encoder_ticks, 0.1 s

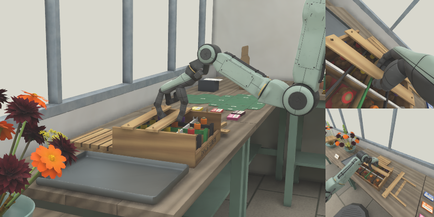R joints 38 0 117 5 -79 -11, 485 -275 121, 2 -5 -100, 89 -46 4, 42, tips 20 24 149, 31 86 150, 8 85 150, -13 52 68. Torso joints 715. Base. Camera 776 1284 467, -16 -97 -20, -99 16 1
2486,2053,3380,2110,1151,1926,42,20,24,149,31,86,150,8,85,150,-13,52,68,715,0,0,2048

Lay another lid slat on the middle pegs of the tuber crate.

2485,2053,3379,2109,1152,1927,44,20,23,149,31,87,150,8,86,150,-13,52,68,714,0,0,2048
